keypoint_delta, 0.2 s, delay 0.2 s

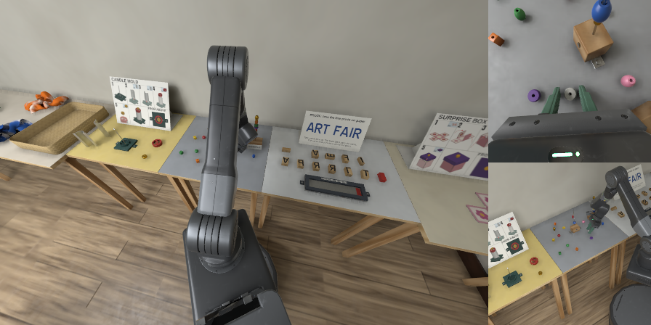R -74 716 665, -42 87 27, 53 0 85, 36. Base. Camera 733, 0 77 63, 100 0 0

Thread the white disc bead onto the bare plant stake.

R501495501518499530479500469 B500500500
